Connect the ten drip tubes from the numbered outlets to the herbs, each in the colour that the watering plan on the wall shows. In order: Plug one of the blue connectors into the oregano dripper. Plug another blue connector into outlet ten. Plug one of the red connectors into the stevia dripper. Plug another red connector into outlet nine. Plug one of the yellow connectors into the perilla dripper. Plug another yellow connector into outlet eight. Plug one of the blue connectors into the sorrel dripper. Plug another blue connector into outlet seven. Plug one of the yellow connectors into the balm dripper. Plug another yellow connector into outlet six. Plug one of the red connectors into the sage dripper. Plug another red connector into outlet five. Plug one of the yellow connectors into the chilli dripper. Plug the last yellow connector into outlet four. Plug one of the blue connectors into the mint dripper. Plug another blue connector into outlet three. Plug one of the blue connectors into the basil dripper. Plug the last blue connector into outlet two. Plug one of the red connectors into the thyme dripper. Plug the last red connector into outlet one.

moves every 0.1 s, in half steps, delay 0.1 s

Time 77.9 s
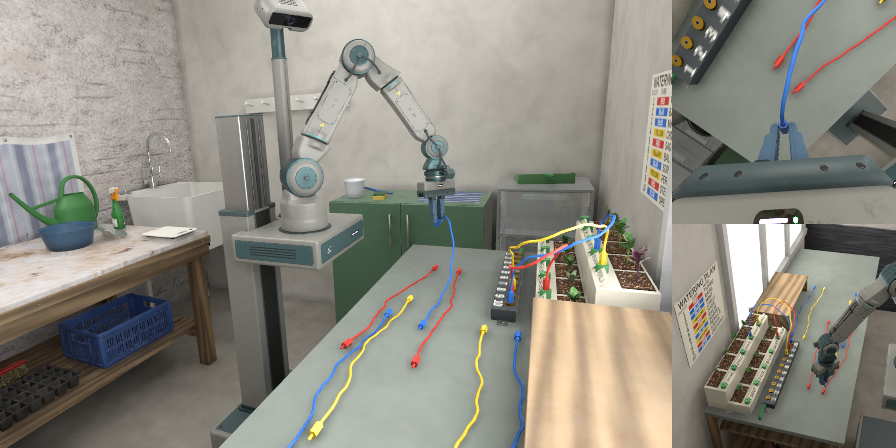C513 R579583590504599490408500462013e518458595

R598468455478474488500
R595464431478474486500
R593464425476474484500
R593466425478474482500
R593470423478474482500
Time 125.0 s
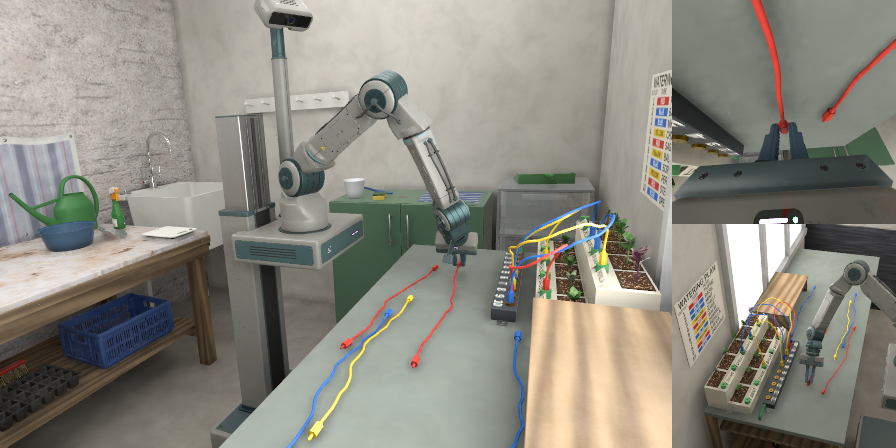C513 R587608562523579557407500537013e530487527

R514428486468482510500
R516434480468480510500
R520438474468480508500
R526444470466480508500
R530446468466480506500
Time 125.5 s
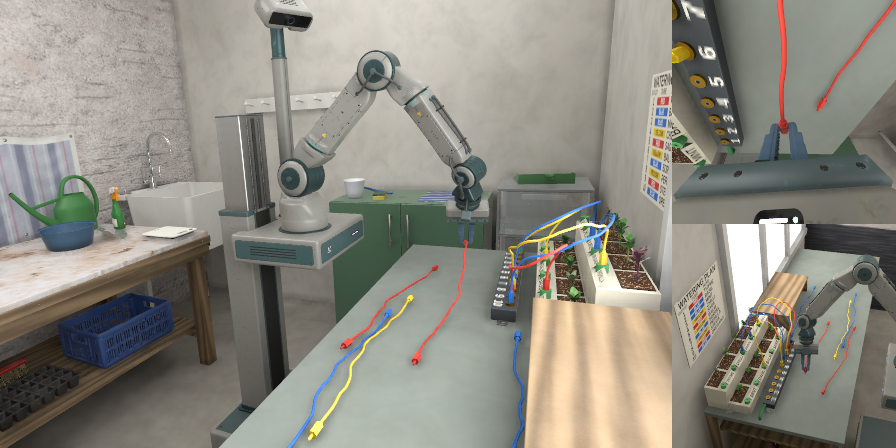C513 R591590557508593536402500521013e530471550

R532450464466480504500
R532452462466480504500
R532452462466480502500
R534456462466480500500
R534458458466480500500
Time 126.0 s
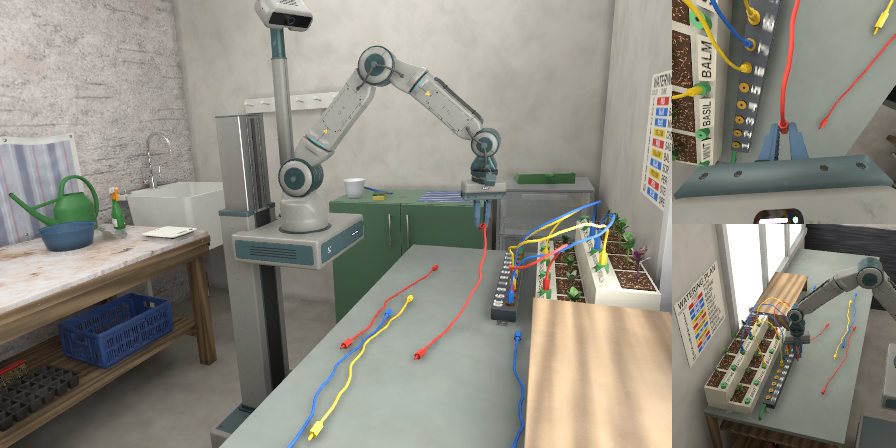C513 R599577548501600508400500504013e531467564

R536464454468480500500
R538470452468480498500
R538478448466480496500
R535484446466480494500
R535492446468480494500
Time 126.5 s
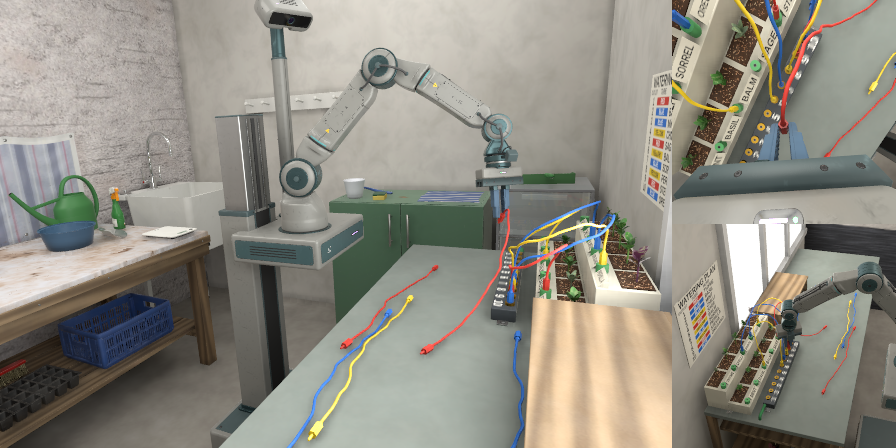C513 R608569535503598479401500486013e533468571

R537498444468480492500e516512512
R535504444468480490500
R535508446468480490500
R534516448468480488500
R532526450468480488500
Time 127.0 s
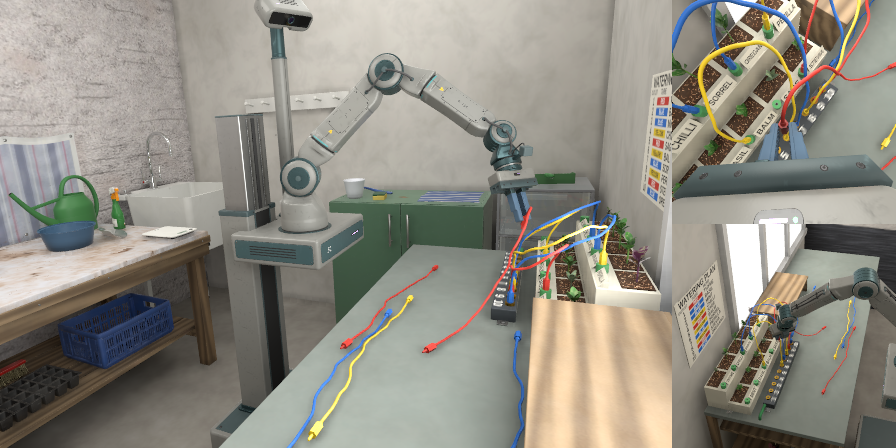C513 R618569521515587453405500468013e538472575

R526538454470480486500
R524550460470480486500
R518564468472482486500
R512572476474484486500
R508566482482488488500
